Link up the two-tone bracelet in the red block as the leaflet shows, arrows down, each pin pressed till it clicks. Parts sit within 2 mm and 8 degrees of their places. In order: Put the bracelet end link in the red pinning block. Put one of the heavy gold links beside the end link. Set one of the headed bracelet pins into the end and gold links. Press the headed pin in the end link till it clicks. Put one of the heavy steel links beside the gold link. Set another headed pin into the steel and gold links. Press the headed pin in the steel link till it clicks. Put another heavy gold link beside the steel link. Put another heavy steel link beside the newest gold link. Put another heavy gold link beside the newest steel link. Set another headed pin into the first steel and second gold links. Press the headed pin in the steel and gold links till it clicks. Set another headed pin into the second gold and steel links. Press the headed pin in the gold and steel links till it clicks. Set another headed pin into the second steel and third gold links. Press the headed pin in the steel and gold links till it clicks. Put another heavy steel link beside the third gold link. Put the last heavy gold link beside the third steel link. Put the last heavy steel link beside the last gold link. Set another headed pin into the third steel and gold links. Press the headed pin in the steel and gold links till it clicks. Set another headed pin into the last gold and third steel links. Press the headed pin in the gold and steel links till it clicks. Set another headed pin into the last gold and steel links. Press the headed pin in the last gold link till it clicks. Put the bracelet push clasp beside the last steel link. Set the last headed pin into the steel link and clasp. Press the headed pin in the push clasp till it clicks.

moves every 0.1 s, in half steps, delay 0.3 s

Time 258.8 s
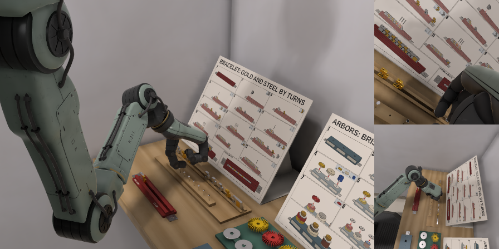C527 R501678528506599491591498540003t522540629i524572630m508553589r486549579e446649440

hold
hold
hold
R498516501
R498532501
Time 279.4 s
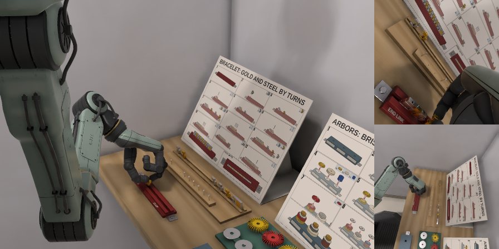C527 R472683517516592465592499539000t522545628i525566631m508554576r486551568e438650438

R501506498511496495500
R499506496521496494500
R498506494525498499500
R498506494524500504500
R501506496524500506500
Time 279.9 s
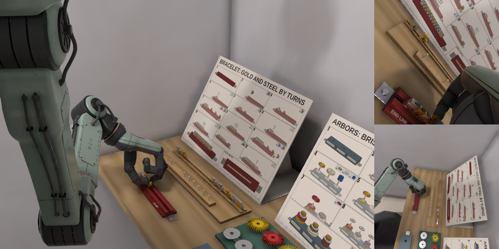C527 R472685518519594471591494540000t522545628i525566631m508554576r486551568e438650434

R499506496522500504500
R498504501513500503500
R496502507
R494500510
R494500510
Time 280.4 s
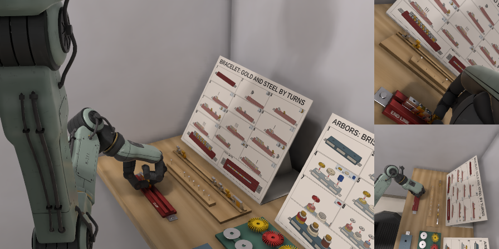C527 R471687517517598493591487538000t522545628i525566631m508554576r486551568e439652422

hold
R499500502
hold
hold
R499500502t501503499i501497498
